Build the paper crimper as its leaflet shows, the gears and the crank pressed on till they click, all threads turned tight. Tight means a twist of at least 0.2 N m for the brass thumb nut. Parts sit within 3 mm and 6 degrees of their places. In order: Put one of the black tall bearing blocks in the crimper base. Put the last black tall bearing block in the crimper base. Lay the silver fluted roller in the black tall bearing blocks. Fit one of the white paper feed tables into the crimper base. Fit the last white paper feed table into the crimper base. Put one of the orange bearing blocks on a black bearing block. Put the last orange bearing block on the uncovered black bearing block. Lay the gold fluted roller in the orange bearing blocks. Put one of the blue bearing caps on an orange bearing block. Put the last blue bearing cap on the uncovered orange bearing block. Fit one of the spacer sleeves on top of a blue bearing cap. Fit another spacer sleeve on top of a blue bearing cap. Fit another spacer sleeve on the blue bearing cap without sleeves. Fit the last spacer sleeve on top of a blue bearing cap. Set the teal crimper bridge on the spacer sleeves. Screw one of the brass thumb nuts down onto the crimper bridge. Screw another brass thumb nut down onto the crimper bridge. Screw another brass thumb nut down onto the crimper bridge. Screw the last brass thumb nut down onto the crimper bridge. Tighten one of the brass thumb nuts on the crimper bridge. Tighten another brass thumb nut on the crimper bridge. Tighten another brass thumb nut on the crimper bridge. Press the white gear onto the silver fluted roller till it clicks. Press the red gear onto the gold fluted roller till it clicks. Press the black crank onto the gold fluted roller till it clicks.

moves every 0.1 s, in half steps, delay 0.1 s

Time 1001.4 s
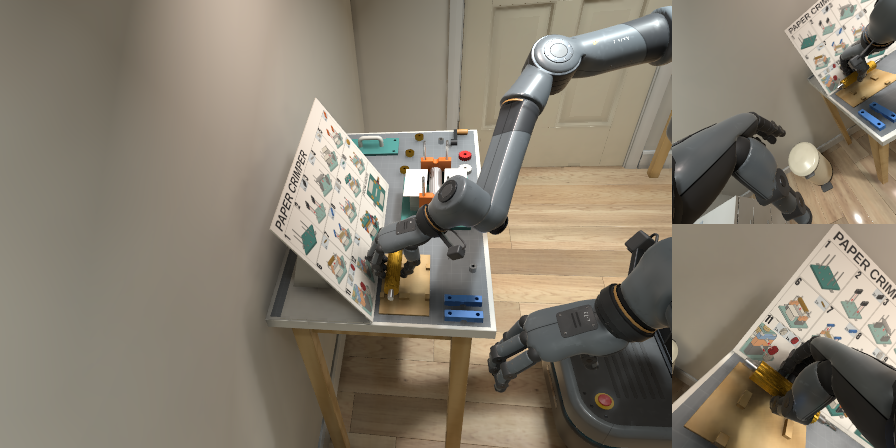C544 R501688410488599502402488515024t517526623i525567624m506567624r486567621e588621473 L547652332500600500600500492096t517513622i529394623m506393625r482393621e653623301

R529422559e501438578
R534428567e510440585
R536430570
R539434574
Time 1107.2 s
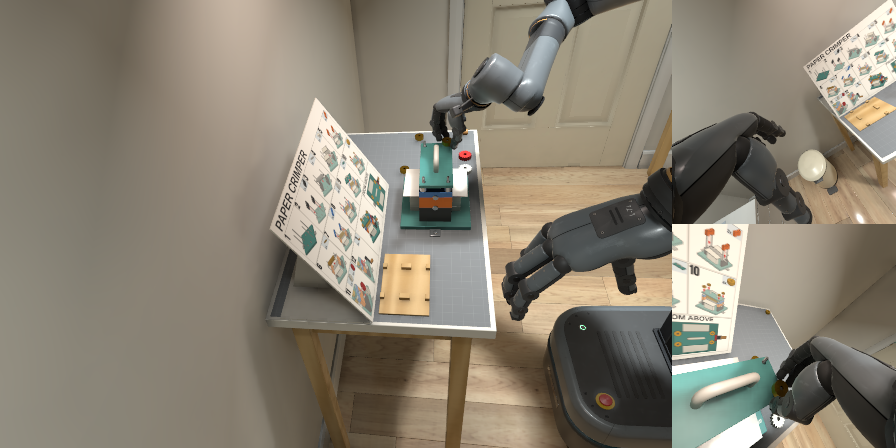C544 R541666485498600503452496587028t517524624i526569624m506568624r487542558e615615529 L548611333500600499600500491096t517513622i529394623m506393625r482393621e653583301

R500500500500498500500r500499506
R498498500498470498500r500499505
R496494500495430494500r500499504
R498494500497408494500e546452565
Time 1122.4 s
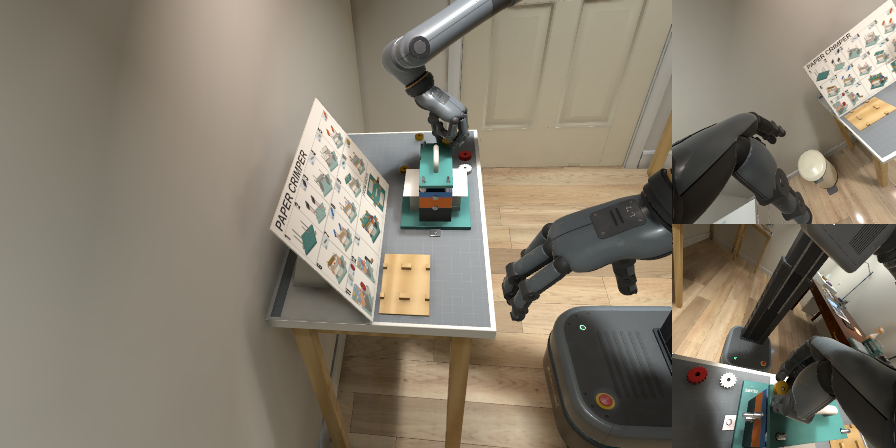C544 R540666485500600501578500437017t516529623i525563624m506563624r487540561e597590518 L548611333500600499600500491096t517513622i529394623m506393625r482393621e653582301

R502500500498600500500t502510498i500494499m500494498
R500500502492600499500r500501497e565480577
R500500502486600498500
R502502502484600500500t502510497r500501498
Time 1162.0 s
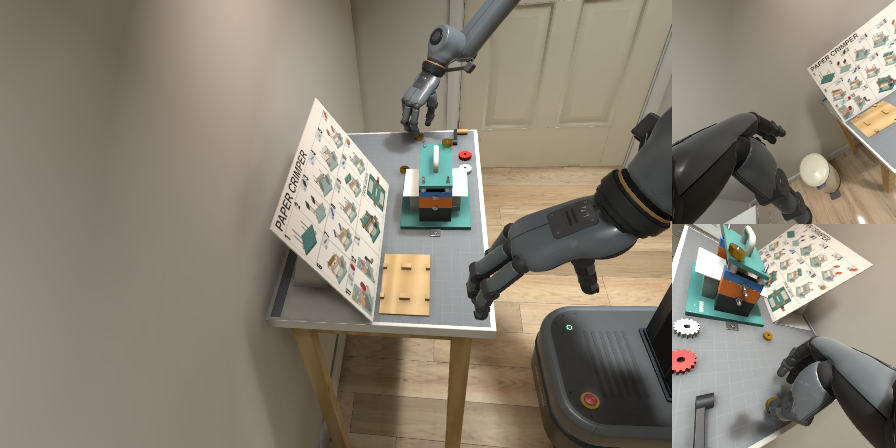C544 R531688536498600500423499436034t517521624i526572625m506573625r487540567e617584549 L538612334500600499600500491096t517513622i529394623m506393625r482393621e644582302

R500508514500484500500
hold
hold
hold
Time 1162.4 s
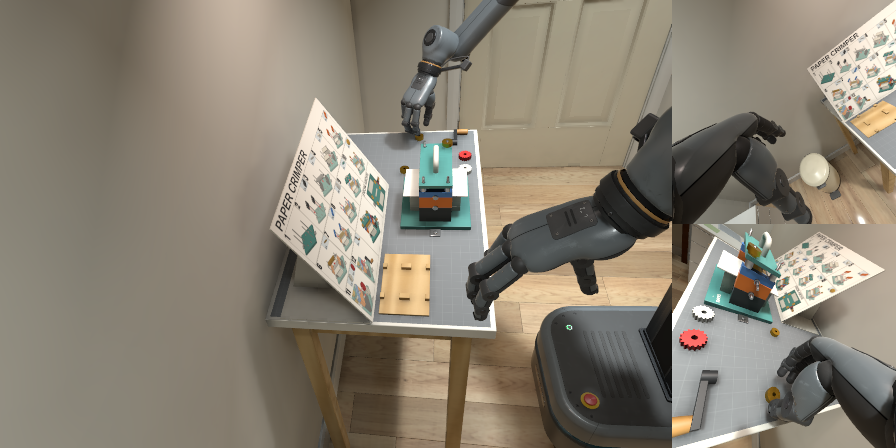C544 R531690538499600499430498428034t517521624i526572625m506573625r487541567e614588547 L538612334500600499600500491096t517513622i529394623m506393625r482393621e644582302

R498516500500502500500
R496532500
R496536500
R498530500
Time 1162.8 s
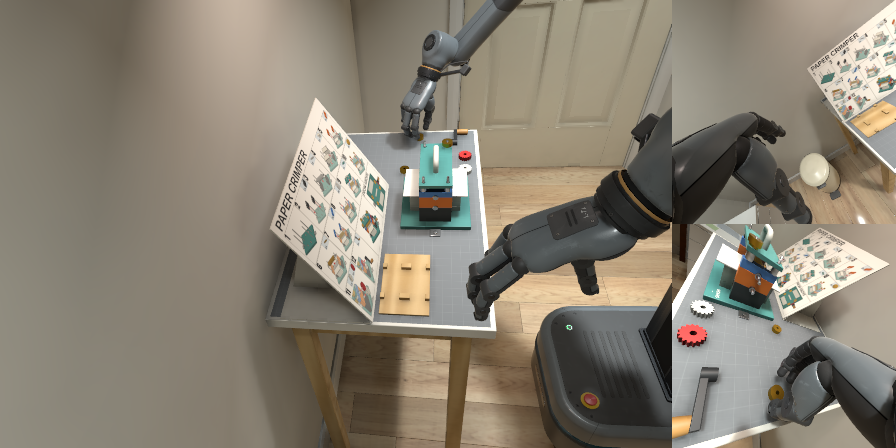C544 R531694538499600499430498429034t517521624i526572625m506573625r487540567e613591547 L538612333500600499600500491096t517513622i529394623m506393625r482393621e644582302

R500516500
hold
hold
hold
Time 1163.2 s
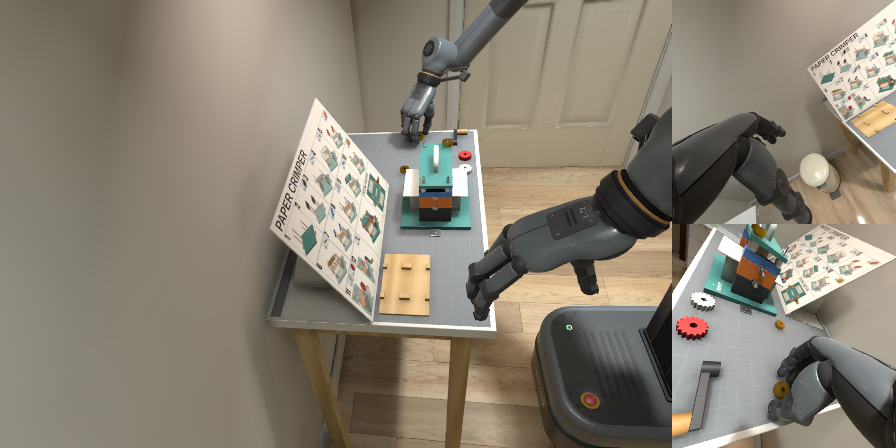C544 R531697538499600499430498429034t517521624i526572625m506573625r487540567e612594545 L538612333500600499600500491096t517513622i529394623m506393625r482393621e644582302

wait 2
R500500500t500506500i500495500m500495500
hold
Rt500506500m500495500
Rt500505500i500495500m500495500
Rt500505500i500495500m500495500
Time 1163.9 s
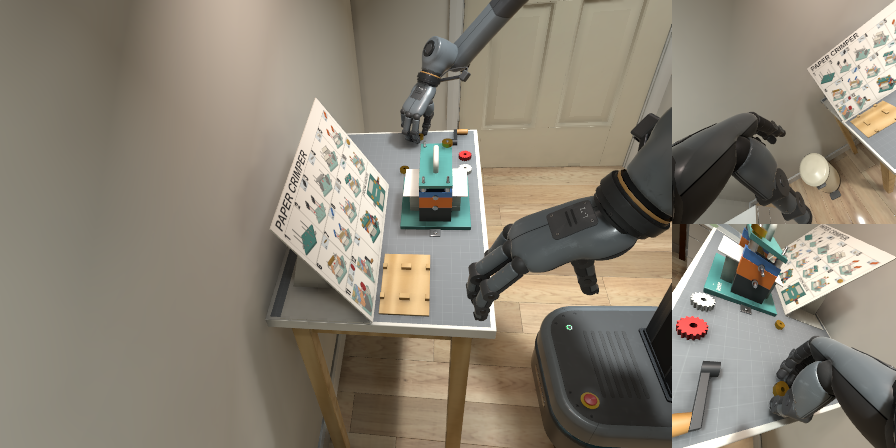C544 R531697538499600499430498429024t517527624i525568625m506568625r487541567e612594545 L538612333500600499600500491096t517513622i529394623m506393625r482393621e644582302

Rt500505500m500495500
Rt500500499i500495500m500499500
Rt500506498i500498499m500497498
Rt501511497i500496499m500495498r500500497
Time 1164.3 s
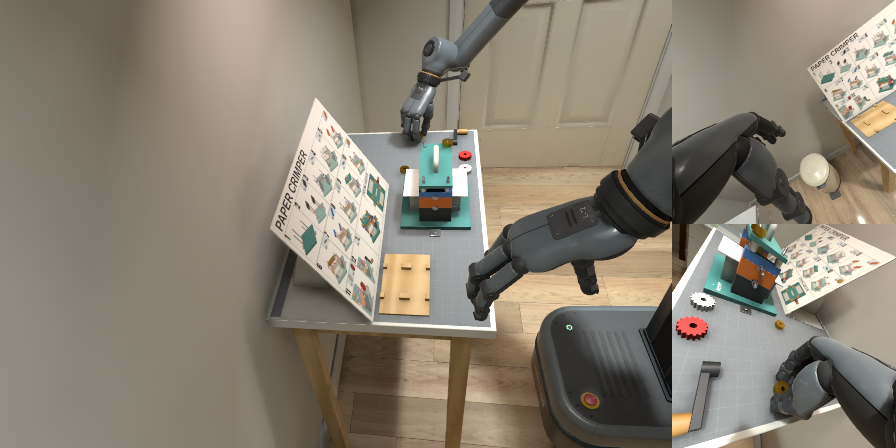C544 R531697538499600499430498429019t517529624i525564625m506565625r487540567e612594545 L538612333500600499600500491096t517513622i529394623m506393625r482393621e644582302

Rt501514496
R500486500500498500500t501511497r500500497
R500460500500492500500t501509498m500495498r500500497
R500434498500478500500i500495498r500500497
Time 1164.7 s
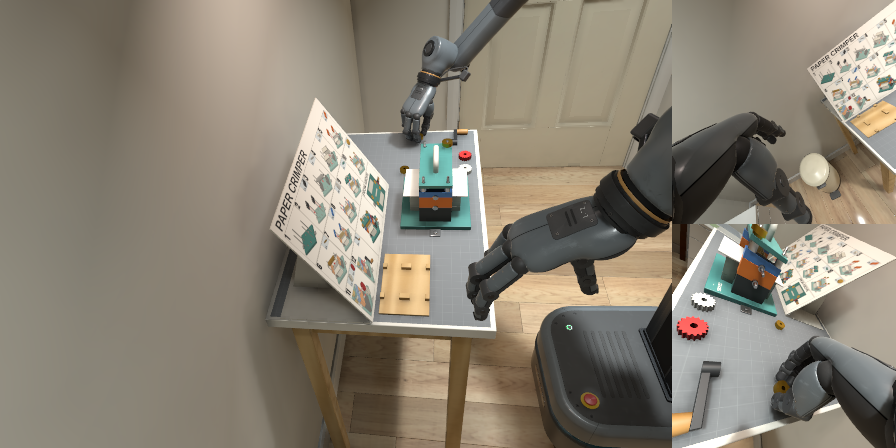C544 R531695539499600499431498428017t517531623i525564625m506565625r487541564e613591546 L538612334500600499600500491096t517513622i529394623m506393625r482393621e644582302

R503416492500458500500
R503406488500446500500t501510498r500500497
R502402484500442498500t502512497m500494498
R501402476500440498500t502513497i500495499r500501497
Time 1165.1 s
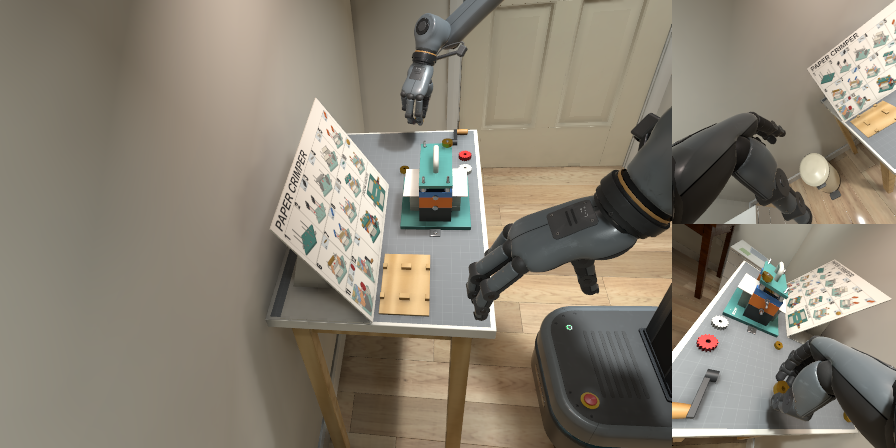C544 R531677537498600499456498410017t517530624i525563624m506564625r487541560e611582546 L538612334500600499600500491096t517513622i529394623m506393625r482393621e644582302

R500404468500438498500t502513496
R500410460500438498500m500493497r500501498
R498414450500440498500i499494498r500501499
R497422436500440498500t501512496r500501499
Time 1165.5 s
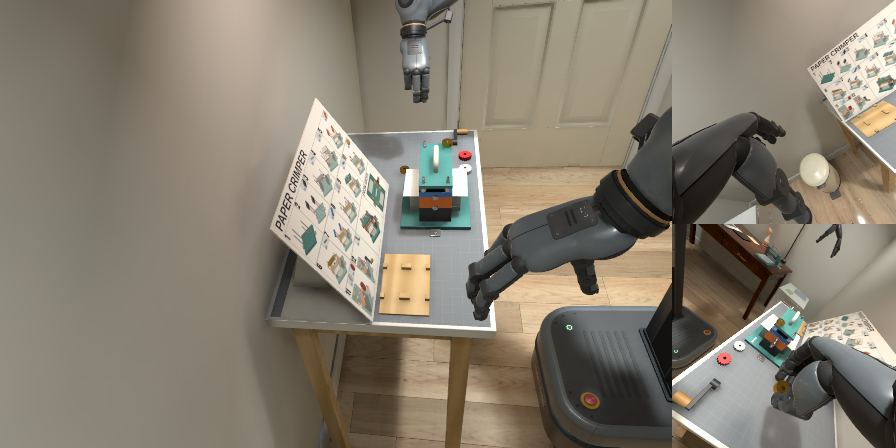C544 R531657529499600499500499400016t517531624i525564625m506564625r487542557e605575541 L538612334500600499600500491096t517513622i529394623m506393625r482393621e644582302

R496434424500440498500e457470457
R495450416500440498500
R493468406500440498500
R491490404500440500500
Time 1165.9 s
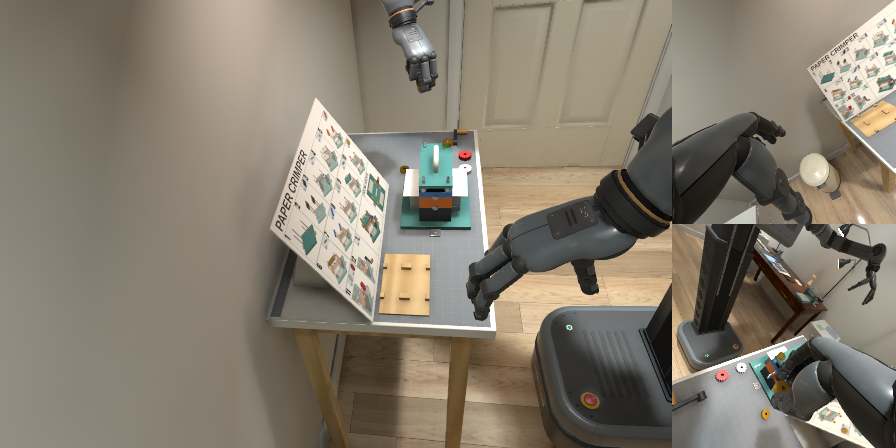C544 R530645515500600499538499407016t517531623i525564624m506564624r486543557e598570534 L538612334500600499600500491096t517513622i529394623m506393625r482393621e643583302

R491512404500440500500
R492536412500440498500
R494558424500442498500
R494566446500450500500
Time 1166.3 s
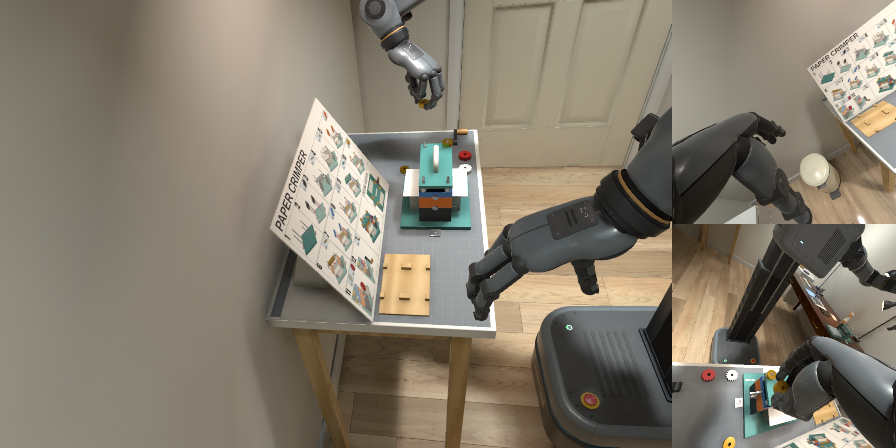C544 R528647495501600499575498433016t517531623i525564624m506564624r486543557e587574520 L538612333500600499600500491096t517513622i529394623m506393625r482393621e643583302

R497564470500462500500
R499546490500476500500
R502520498
R500504502500498502500
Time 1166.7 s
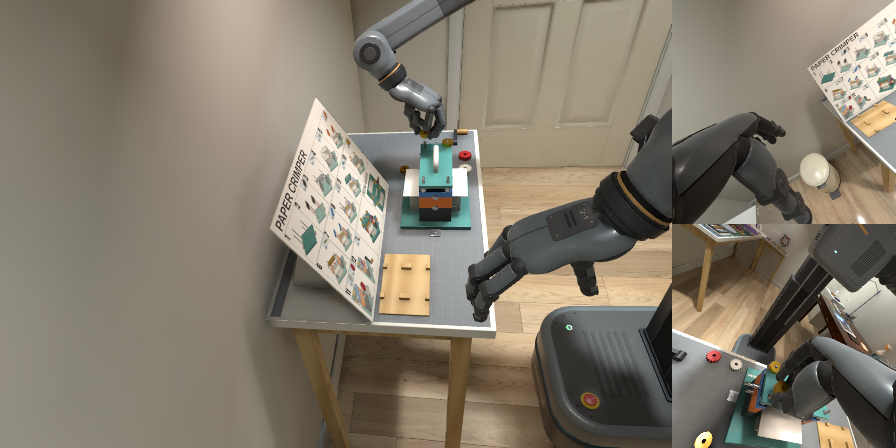C544 R527660487502600499591498459016t517531623i525564624m506564624r486543557e581585507 L538612333500600499600500491096t517513622i529394623m506393625r482393621e643583302

hold
R500498500
R500500500
R498506500500500498500
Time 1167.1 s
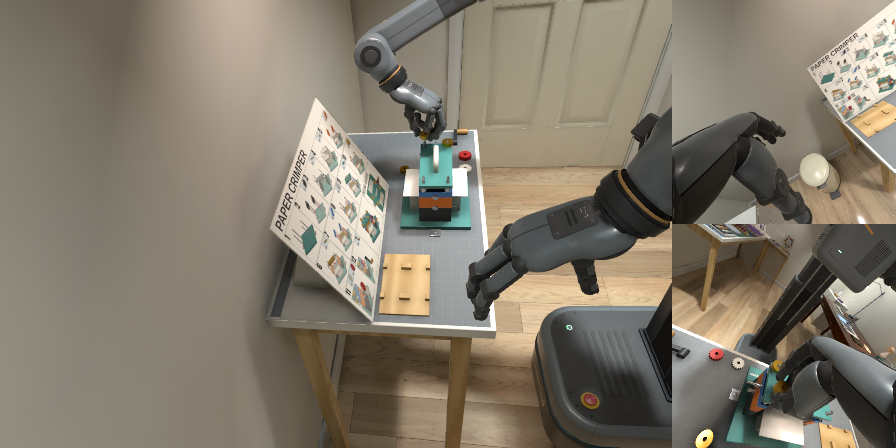C544 R527661487502600499591498459016t517531623i525564624m506564624r486543557e582584507 L538612334500600499600500491096t517513622i529394623m506393625r482393621e643583302

R496510502
R498510500
R500508502
R500508500
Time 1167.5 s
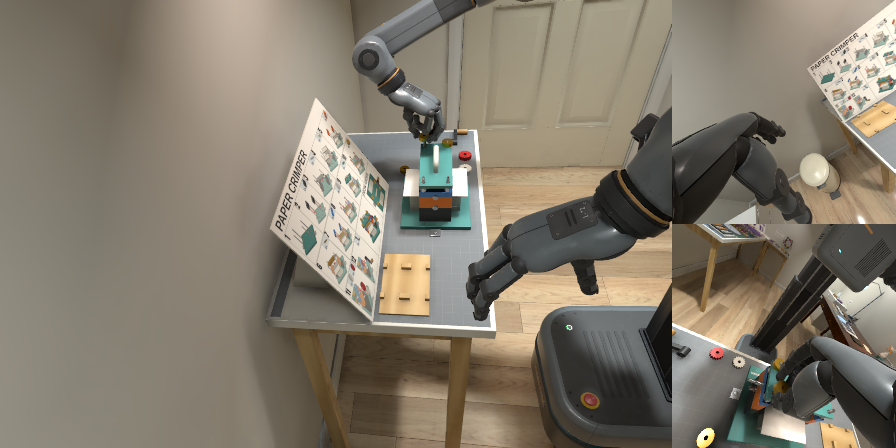C544 R527662487503600499591497459016t517531623i525564624m506564624r486543557e581587505 L538612334500600499600500491096t517513622i529394623m506393625r482393621e643583302

R500508500
hold
hold
hold
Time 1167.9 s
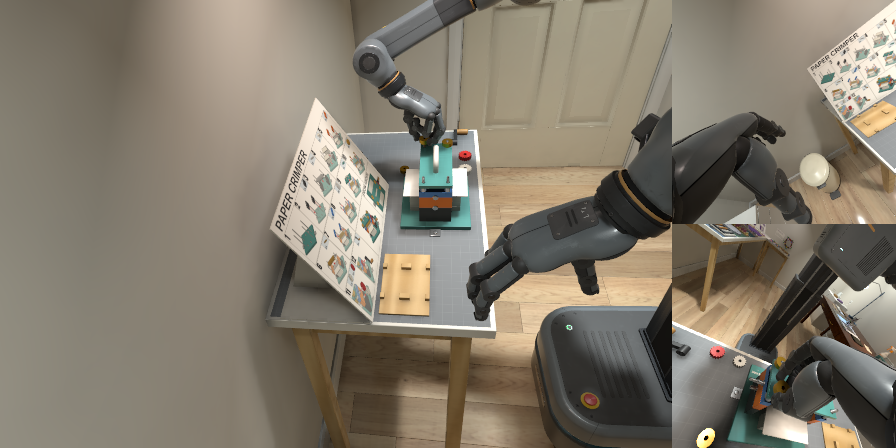C544 R527664487503600499591497459016t517531623i525564624m506564624r486543557e581589505 L538612333500600499600500491096t517513622i529394623m506393625r482393621e643583302

hold
hold
hold
R498498500
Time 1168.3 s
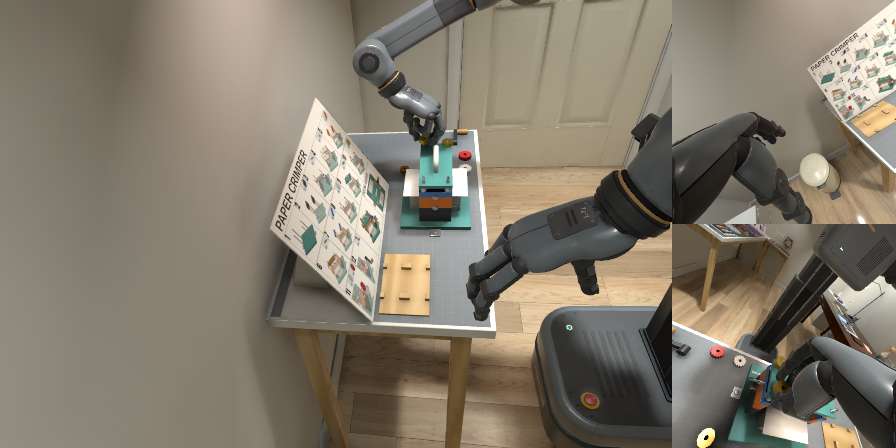C544 R527664487503600499591497459016t517531623i525564624m506564624r486543557e581589505 L538612333500600499600500491096t517513622i529394623m506393625r482393621e643583302

hold
hold
R498502502498500500500
R498506502
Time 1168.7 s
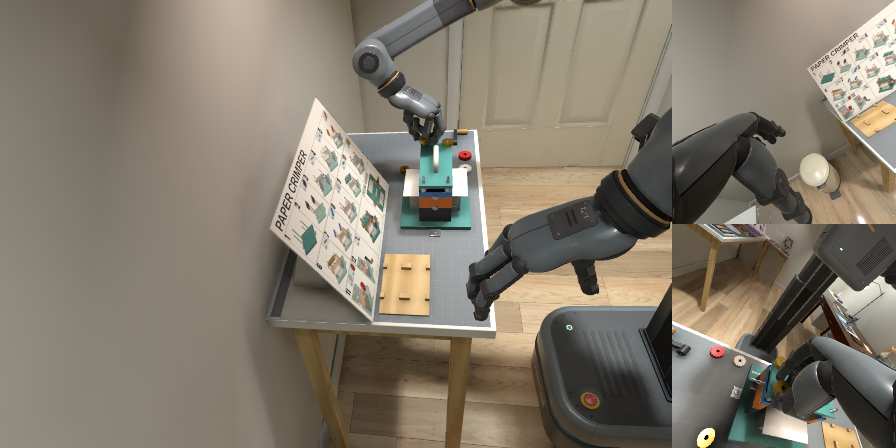C544 R527664487503600499591497459016t517531623i525564624m506564624r486543557e581589504 L538612333500600499600500491096t517513622i529394623m506393625r482393621e643583302

R500508500498500502500t500512497m500493498
R500510500498508500500
R498506502493542493500
R500504504489578487500
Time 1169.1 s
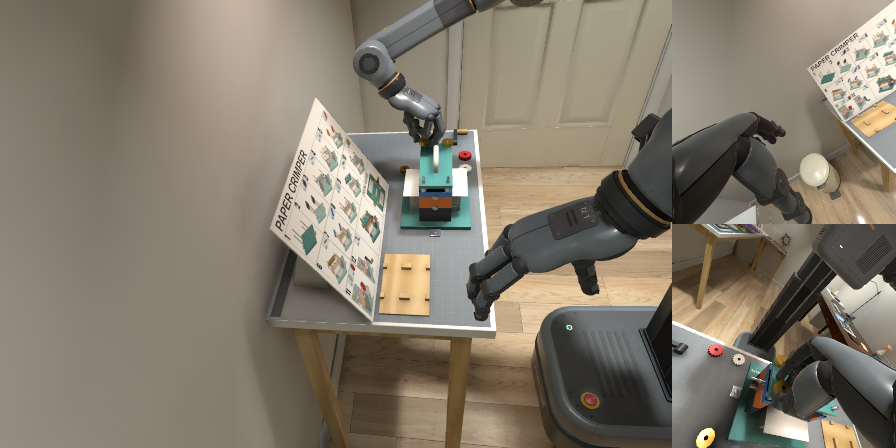C544 R527665487503600497589496454016t516531623i525564624m506565625r486543557e581590505 L538612333500600499600500491096t517513622i529394623m506393625r482393621e643583302

R500500504487598489500e535478593
R502500502489602493500
R502500502494602497500
R504498498500602500500
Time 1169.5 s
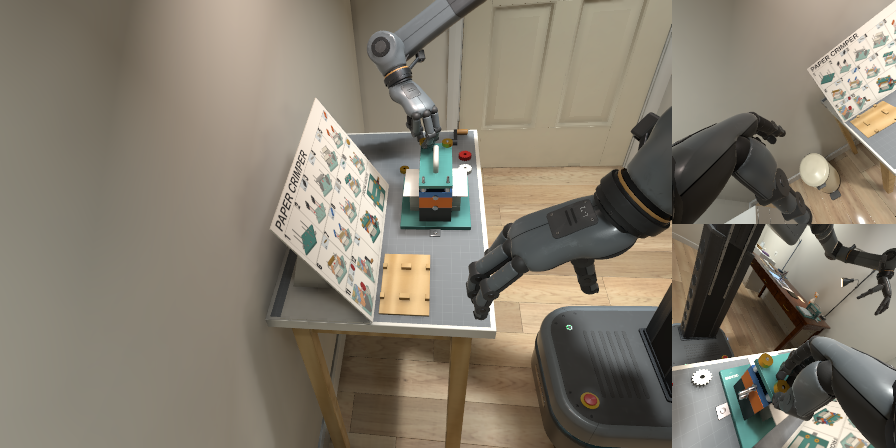C544 R527666488504599487537486408016t516532623i525565624m506565625r486543557e589587522 L538611334500600499600500491096t517513622i529394623m506393625r482393621e643583302

R502498496512602501500
R501498494522602498500
R499498494516602498500
R500498496506600499500
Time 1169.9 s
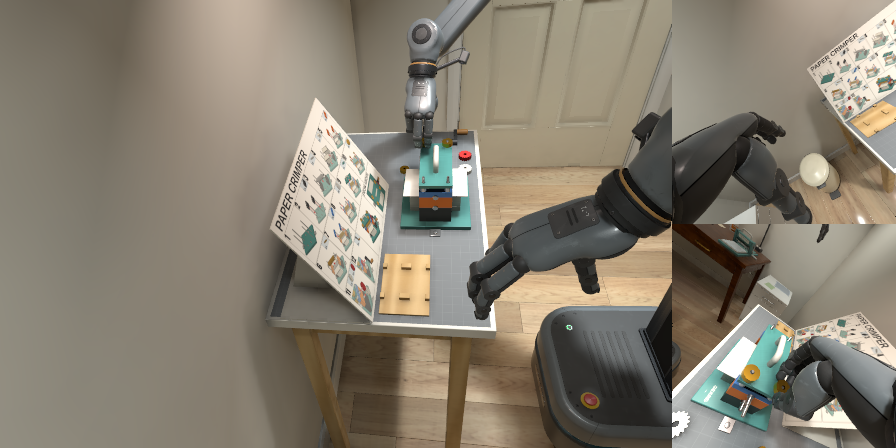C544 R528665487498600498463497407016t516532623i525564624m506565625r486543557e603575539 L539611334500600499600500491096t517513622i529394623m506393625r482393621e643583302

R498500496500600500500
R497500494498600500500
R498498496498594502500e465416438
R496498498500586502500t503513497m500493497e467442441
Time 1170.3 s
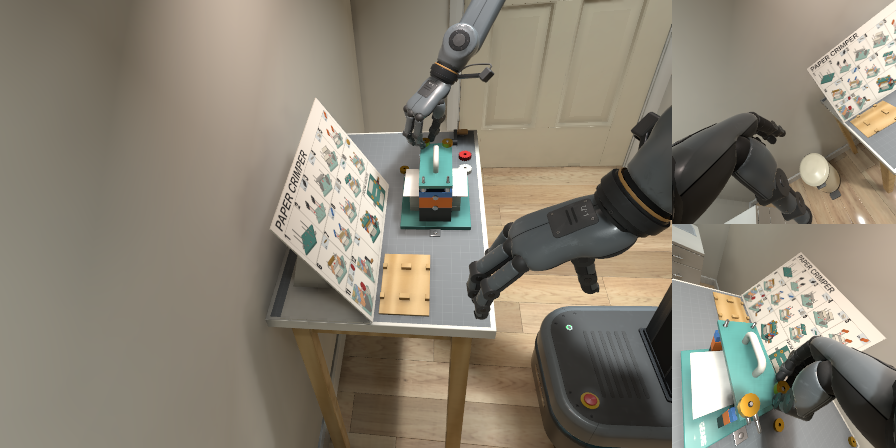C544 R528665486497600499410497456016t515530624i525563624m506564625r486543557e604560537 L538611334500600499600500491096t517513622i529394623m506393625r482393621e643583302

R494498499502586500500e471472455
R496498498502592500500e473506473
R496498500502598496500e472536487
R494500501499600490500e471552489
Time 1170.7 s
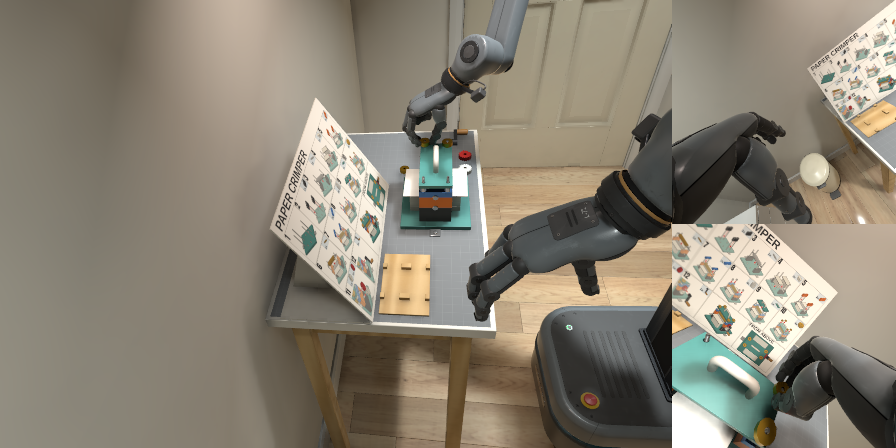C544 R527665486497600500402497522016t516530624i525563624m506563624r486543557e598554528 L538611333500600499600500491096t517513622i529394623m506393625r482393621e643583302

R496500500497600488500
R496500500495602492500
R498500500500602498500e457524442
R498500498504600502500
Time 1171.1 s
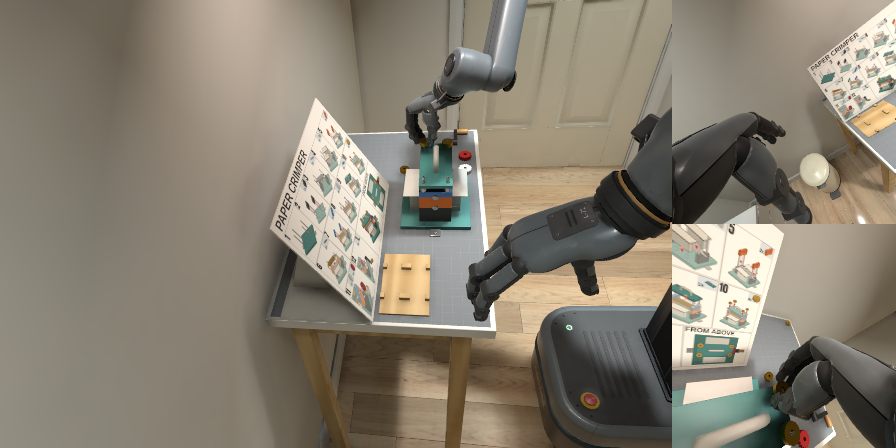C544 R527665486503600497444504583016t517530624i525563624m506563624r486543557e591562523 L538612333500600499600500491096t517513622i529394623m506393625r482393621e644583302

R498500498508600501500e463532436
R498500498510600501500
R498500498508578499500
R498500498504538500500
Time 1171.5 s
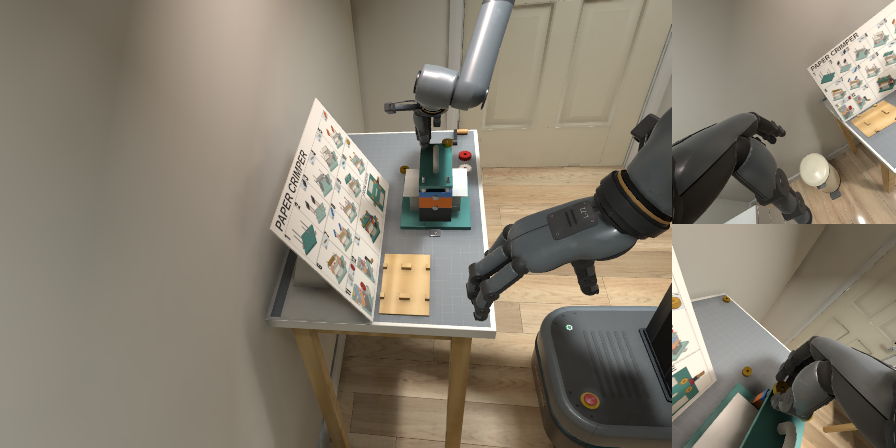C544 R527665486501600502519498598016t516530624i525563624m506564624r486543557e582571508 L538612333500600499600500491096t517513622i529394623m506393625r482393621e643583302

hold
hold
hold
hold
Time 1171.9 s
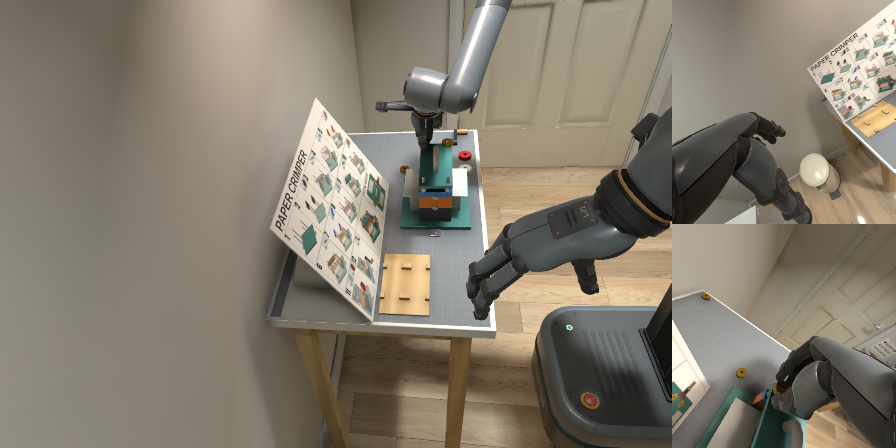C544 R527665486501600502523498597016t516531624i525563624m506564624r486543557e582572507 L538612334500600499600500491096t517513622i529394623m506393625r482393621e643583302

hold
hold
R498500498t503513496
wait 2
Rt502506499i500497500m500496499
Rt500499500i500499500m500499500
Ri500501500m500501500
Rt500498500m500501500
Rt500498500i500502500m500502500
Rt500497500i500503500m500502500
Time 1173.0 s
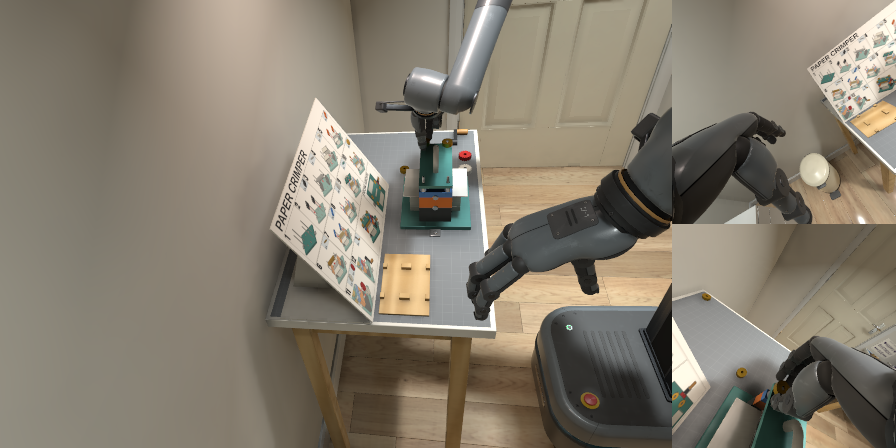C544 R526665486501600502523498597020t516529624i525565624m506567625r486543557e582572507 L538612334500600499600500491096t517513622i529394623m506393625r482393621e643583302

Rt500494500i501507500m500505499r500499504
Ri501505500m500505499r500498506
Ri500502500m500505499r500498507
Rt501499500m500501500r500499505
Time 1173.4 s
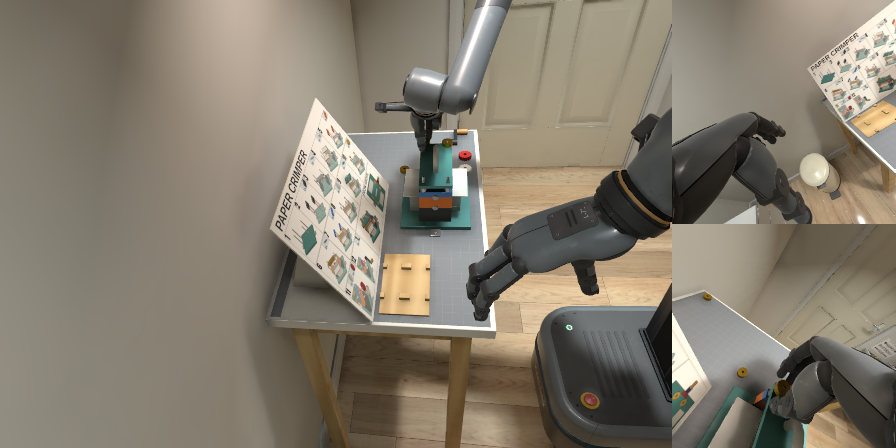C544 R526665486501600502523498597030t516524624i526571624m506571624r487541560e582572507 L538612333500600499600500491096t517513622i529394623m506393625r482393621e643583302

R500496504494476501500m500498500r500500504
R501490508480436502500e531456563
R501488510474406501500r500500502e546450583
R503490506480396498500e549462579
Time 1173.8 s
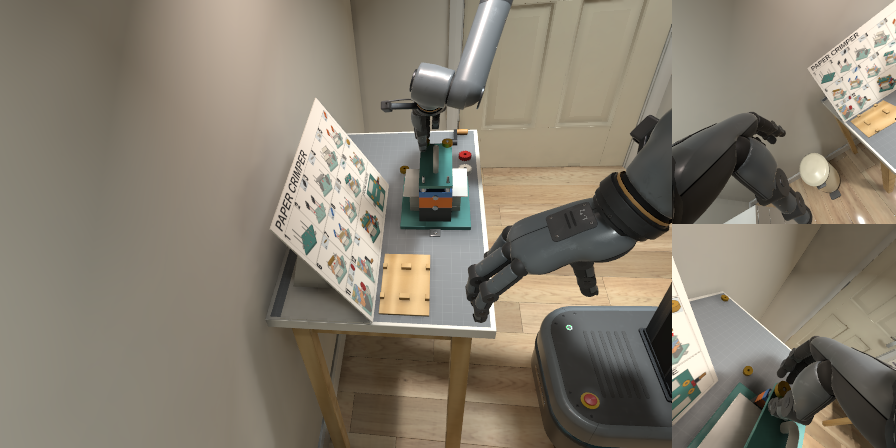C544 R526665486501600496501504600031t517523624i526570624m506571624r487540566e584568513 L538612333500600500600500491096t517513622i529394623m506393625r482393621e644583302

R502496500490394497500e543476562
R500500496500394500500
R499504494507394509500
R504506496510394519500
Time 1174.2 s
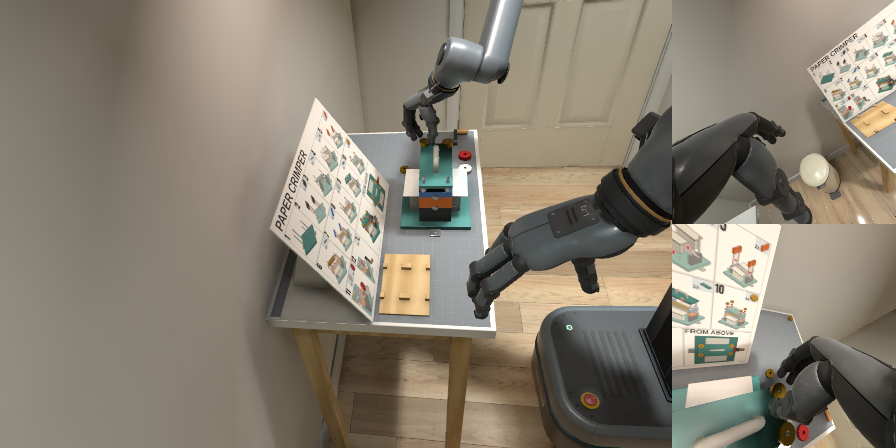C544 R526663486508599493424511564030t517523624i526570624m506570624r487540567e596562529 L538612334500600499600500491096t517513622i529394623m506393625r482393621e643583302

R508508497506394519500
R506506501501394512500
R502502504498394504500
R500500502498394500500
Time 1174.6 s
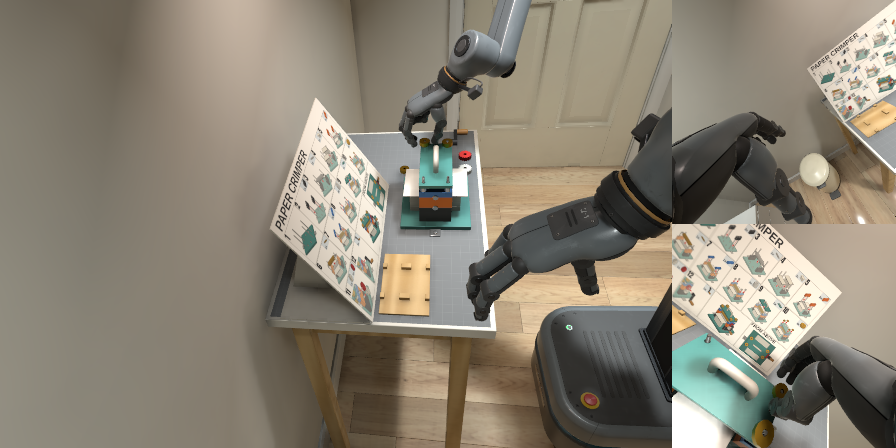C544 R527665486500600500400500501030t517523624i526570624m506570624r487540567e604564538 L538611334500600499600500491096t517513622i529394623m506393625r482393621e643583302

R498500500500396500500
R498498498500396500500e462464452
R496494500496394502500e462498462
R501496506492394503500e470546487
